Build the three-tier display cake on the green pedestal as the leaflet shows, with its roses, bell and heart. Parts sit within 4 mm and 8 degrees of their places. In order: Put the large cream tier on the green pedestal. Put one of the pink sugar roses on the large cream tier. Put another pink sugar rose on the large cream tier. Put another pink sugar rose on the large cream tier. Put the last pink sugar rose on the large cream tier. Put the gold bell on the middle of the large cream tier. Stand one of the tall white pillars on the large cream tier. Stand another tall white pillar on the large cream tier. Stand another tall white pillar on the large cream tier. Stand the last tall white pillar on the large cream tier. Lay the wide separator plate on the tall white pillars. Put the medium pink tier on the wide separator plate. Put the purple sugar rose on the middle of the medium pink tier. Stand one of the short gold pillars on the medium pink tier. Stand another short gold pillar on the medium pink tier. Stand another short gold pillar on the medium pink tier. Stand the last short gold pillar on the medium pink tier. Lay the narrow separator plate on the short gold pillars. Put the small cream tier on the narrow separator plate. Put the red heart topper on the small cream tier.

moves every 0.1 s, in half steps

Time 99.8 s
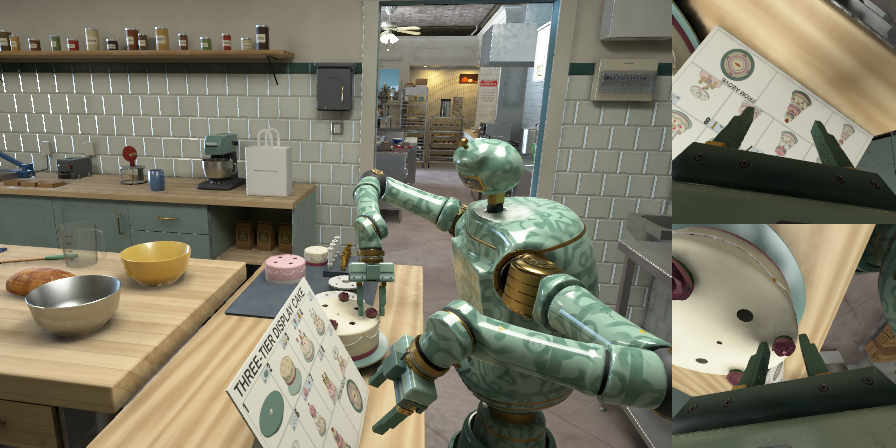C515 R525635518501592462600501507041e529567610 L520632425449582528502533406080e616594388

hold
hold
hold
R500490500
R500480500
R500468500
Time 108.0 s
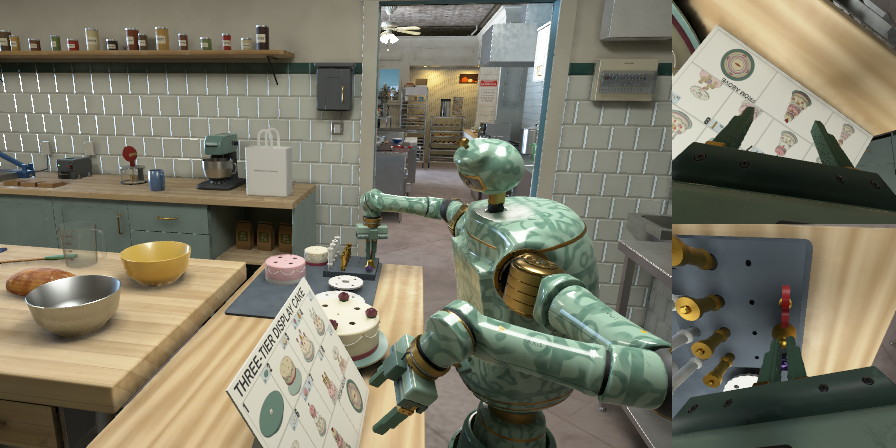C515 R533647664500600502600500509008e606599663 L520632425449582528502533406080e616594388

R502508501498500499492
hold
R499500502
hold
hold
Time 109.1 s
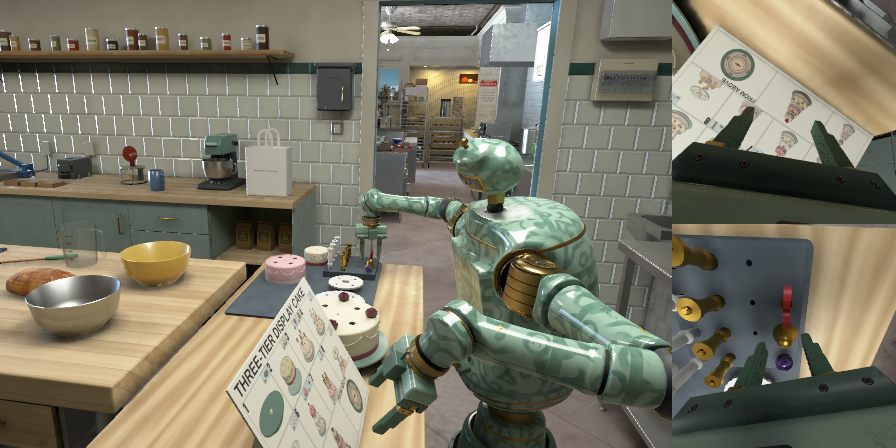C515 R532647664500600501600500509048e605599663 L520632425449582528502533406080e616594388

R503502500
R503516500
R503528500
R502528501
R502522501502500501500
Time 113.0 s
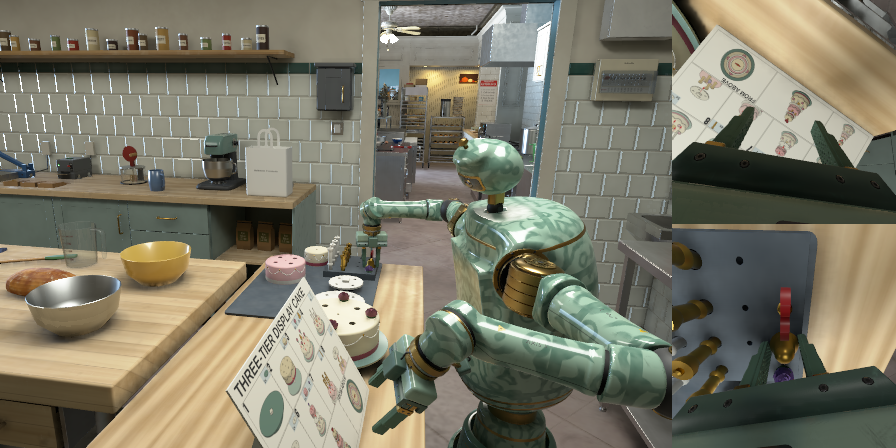C515 R533653664500600502600500508038e606600663 L520632426449582528502533406080e616594388

R501468498
R501474498
R500482500
hold
hold
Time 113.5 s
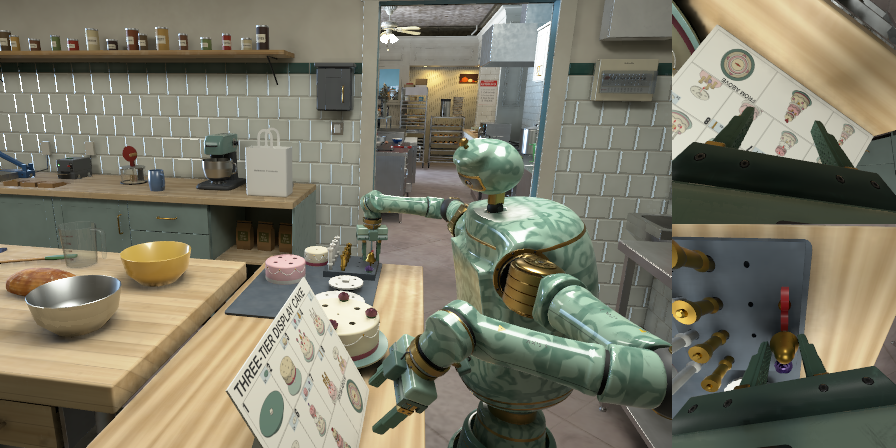C515 R533648664500600502600500508038e606599663 L520632425449582528502533406080e616594388

hold
R500482497
R500462490
R494450467
R489448440
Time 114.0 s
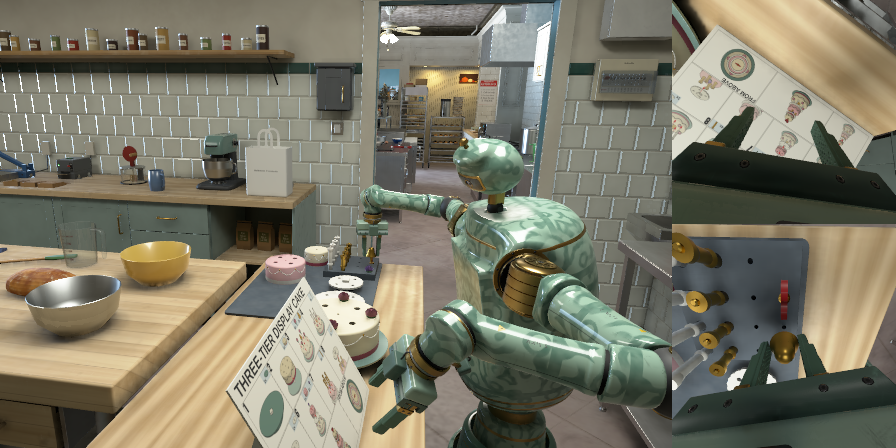C515 R532641661499600502600500508038e605597663 L520632425449582528502533406080e616594388

R482460418
R479472402
R478480396
R480482394
R478482393
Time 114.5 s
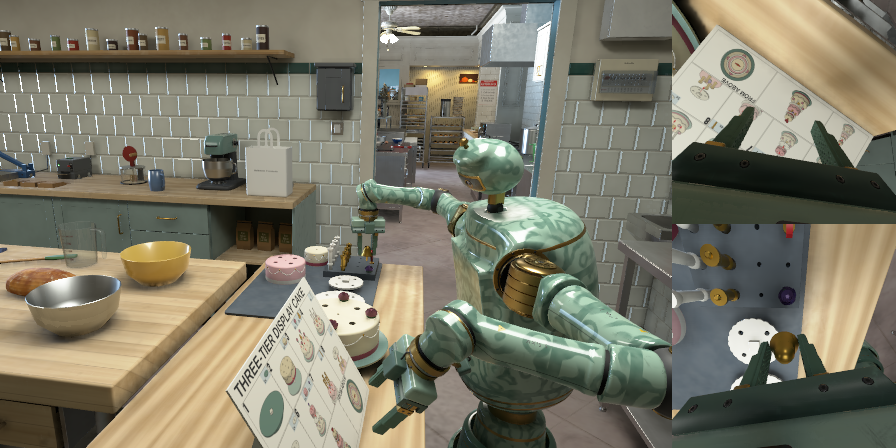C515 R527633635500600503600500508038e593591664 L520632425449582528502533406080e616594388

R480484394e432458488 Le502500501
R480484394e427450482 Le502500501
R480482394e424446473
R478484393e418450466
R478482393
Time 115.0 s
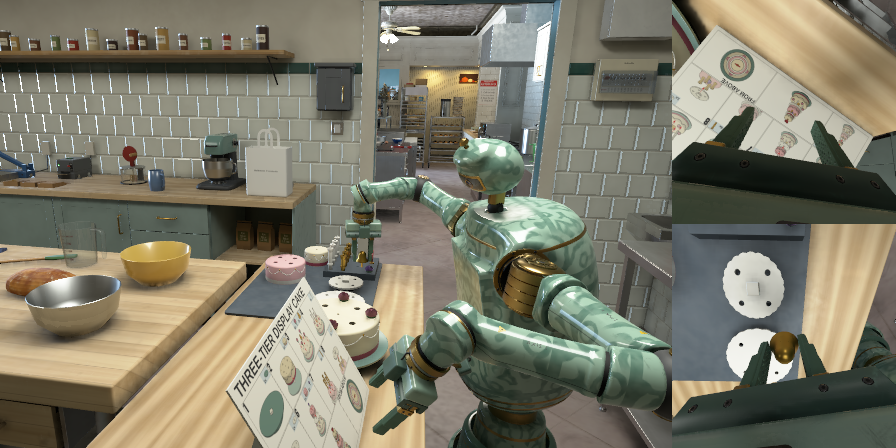C515 R521629607500600503600500508038e572578658 L520632425450582528502533406080e616595388

R478482393
R480484394
R478484393
R477484395
R477482395
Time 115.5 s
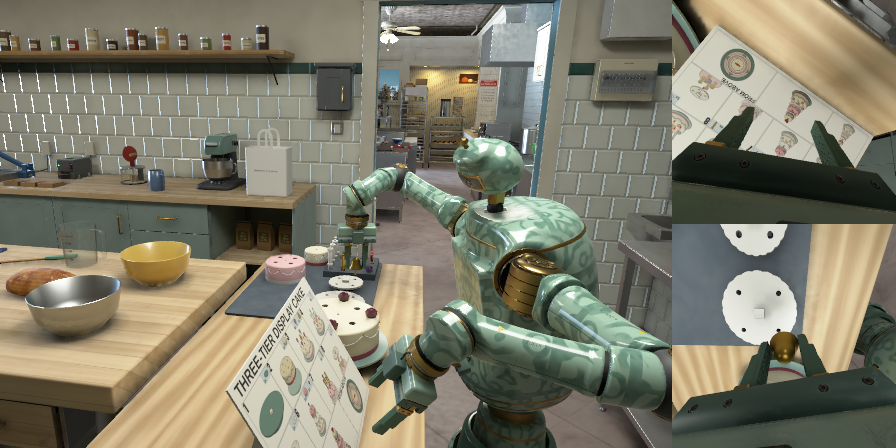C515 R515625578500600503600500508038e550566641 L520632425449582528502533406080e616594388

R478482393497500500500
R478482393
R478484396
R477484395
R478484393
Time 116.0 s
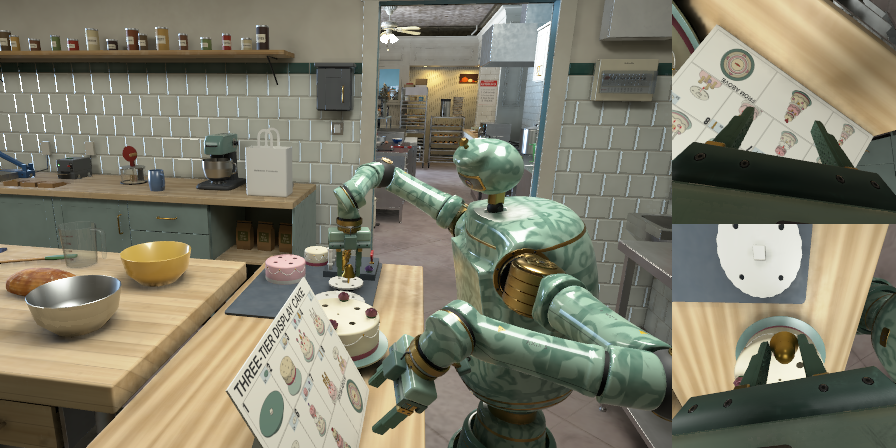C515 R510621550500600502600500508038e536559617 L520632425449582528502533406080e616594388

R478486393
R478492396
R480508412
R484524432
R490532459
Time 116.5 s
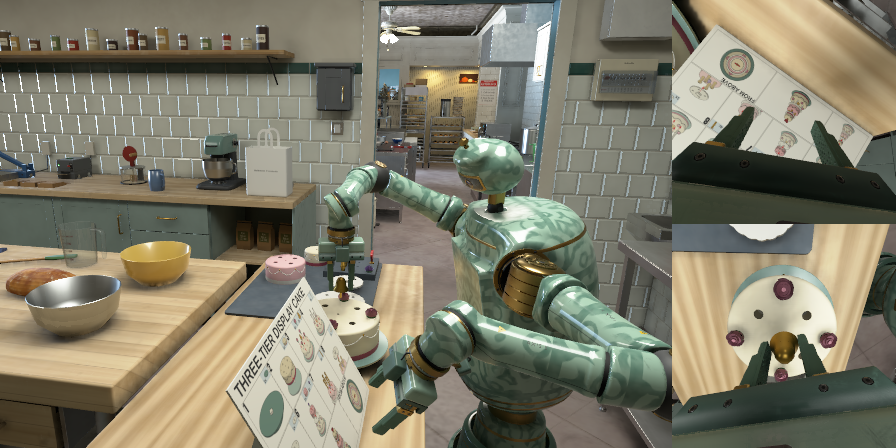C515 R505622525500600502600500508038e528560593 L520632425449582528502533406080e616594388

R496530482
R498522496
R500512500500500500500
R500506500
hold
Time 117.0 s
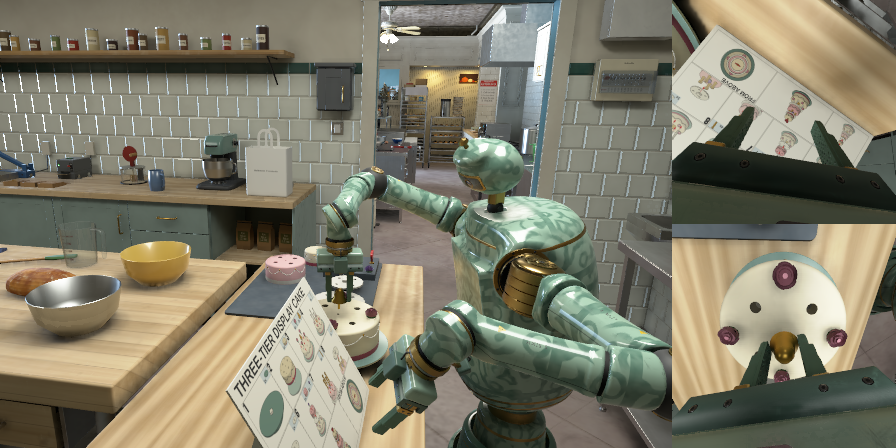C515 R504627522500600502600500508038e527563591 L520632425449582528502533406080e616594388

hold
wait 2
R499506502497500500500e499502504
R499514502494500501500e497508510
R499518502e497510508
R499514502
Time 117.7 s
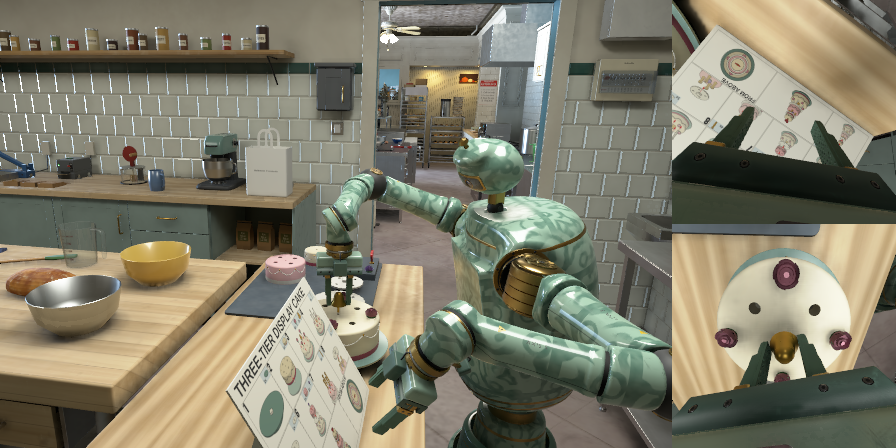C515 R504630523500600499600500508038e526564592 L520632425449582528502533406080e616595388

R500510500
R502508501
hold
hold
R500500500
hold
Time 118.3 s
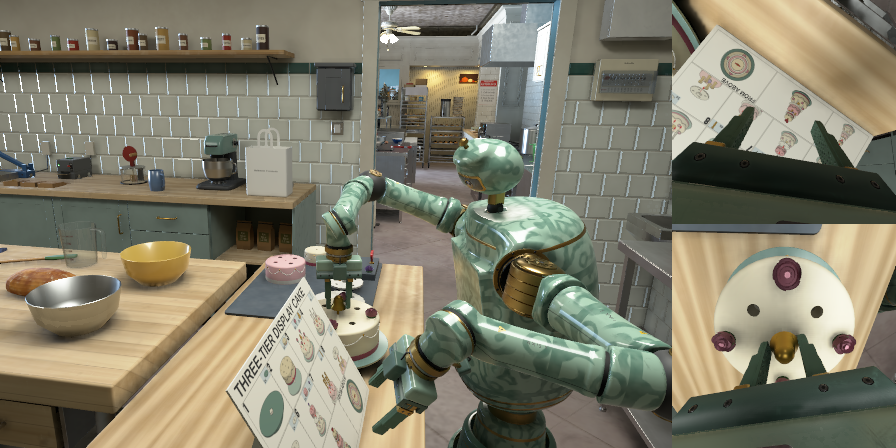C515 R504632523500600499600500508038e526565592 L520632425449582528502533406080e616595388

hold
R500506500
R500512500
R502516501
R502514501
R500510500
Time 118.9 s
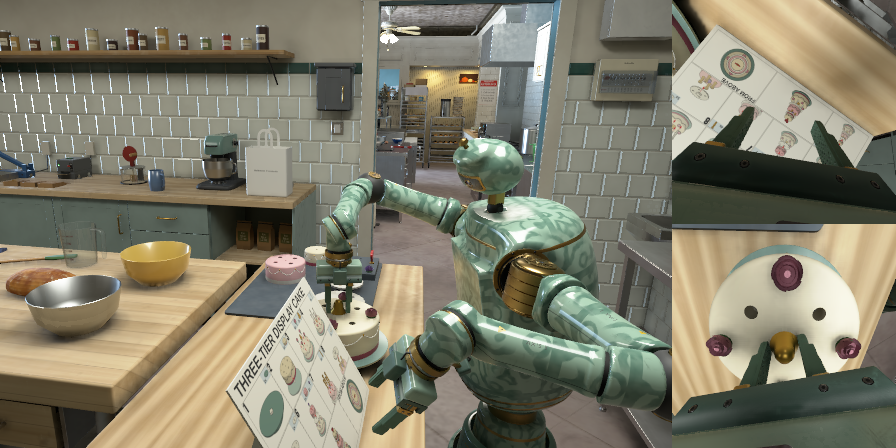C515 R504635523500600499600501508038e525567592 L520632425449582528502533406080e616595388

R500506500500500500514
hold
R502502501
R502500501
hold
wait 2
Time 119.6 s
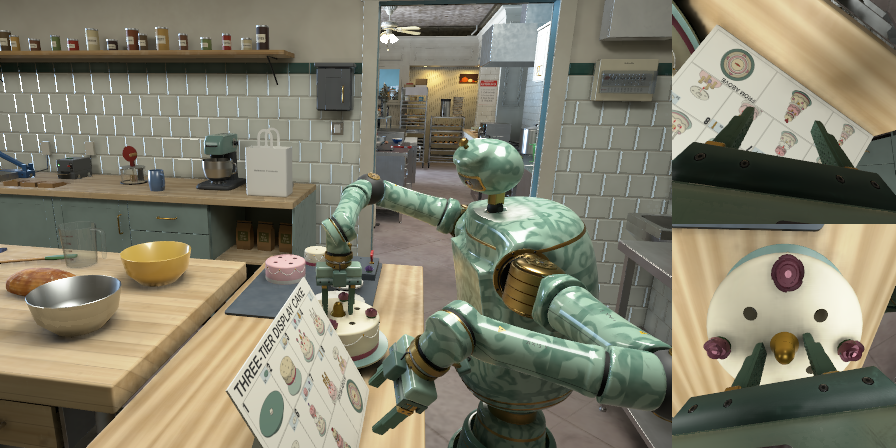C515 R504636523500600499600500508052e525568592 L520632425449582528502533406080e616595388

R500486500
R500472500
R503458500
R502450504
R499466529497504500500
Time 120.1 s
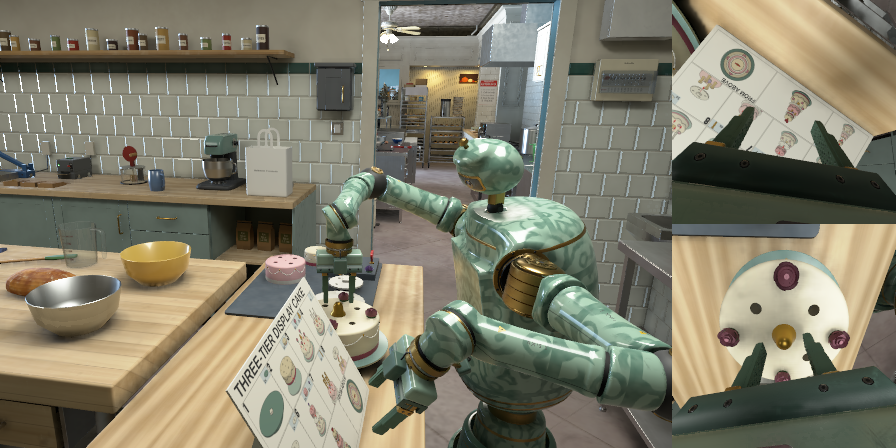C515 R504627523499600499600501508052e527563593 L520632425449582528502533406080e616595388

R497488559494506501497
R497502586493508500500
R497502601493512500500
R496502605492512501500
R494502604493512503500
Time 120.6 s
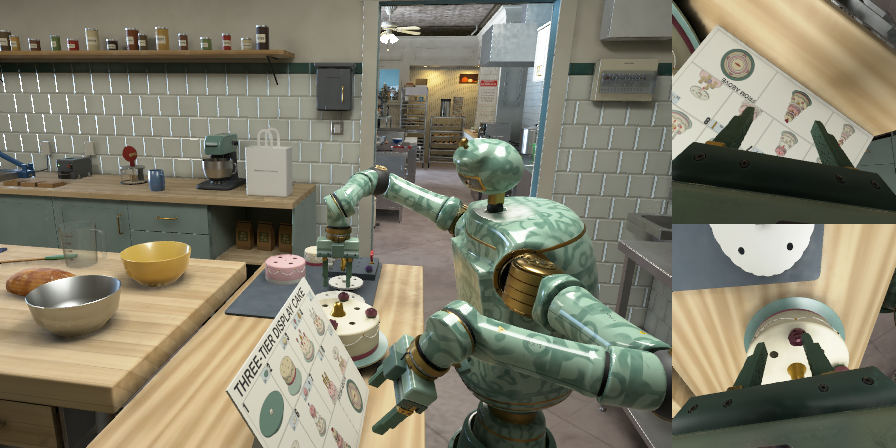C515 R502627548497600491600502498049e533565617 L520632425449582528502533406080e616595388

R494504604494512501500
R494502604493512500497e553516587
R496502605493510500500
R496502605493510503500
R493502606493512503500
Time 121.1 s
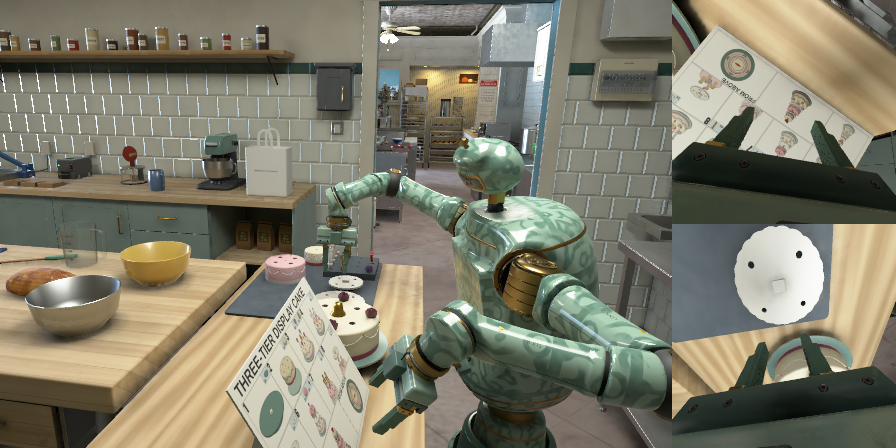C515 R500627577494599484599504487046e548571641 L520632425449582528502533406080e616594388

R493502606493512500500
R494502604493512500500
R496502605493512503497
R494502604493512503500
R494502604493512503500
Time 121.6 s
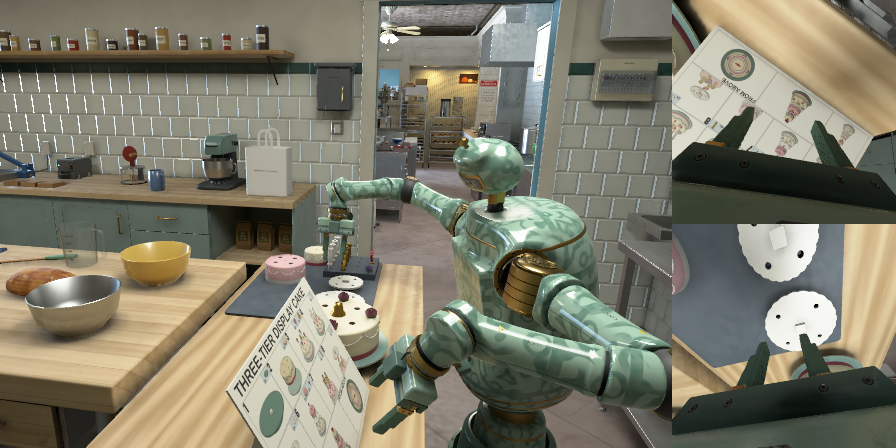C515 R498628605491597478597503476043e565580655 L520632425449582528502533406080e616594388

R494502604492512501500
R494502604493512500500
R493502606494512501500
R493502606493512503496
R493500606493512503500
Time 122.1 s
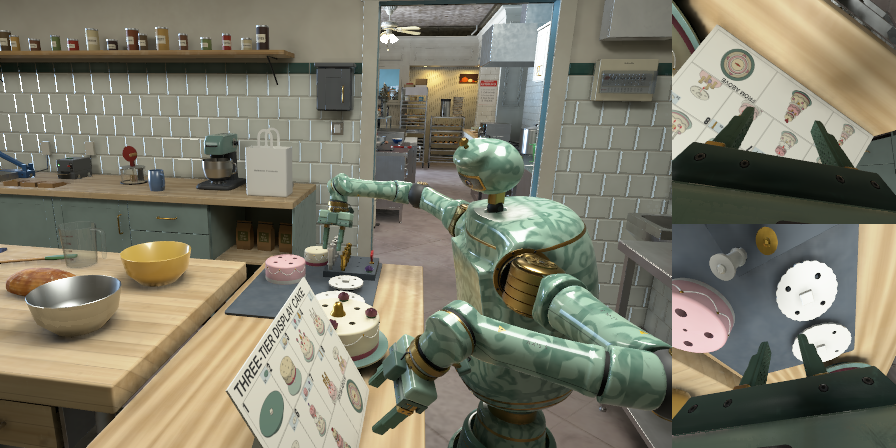C515 R496628634487595471594502465039e575585660 L520632425449582528502533406080e616594388

R494500601493512503500e513500507
R495500590493510503500
R494500577496508502500
R495502555497506500500
R496500537499504502500
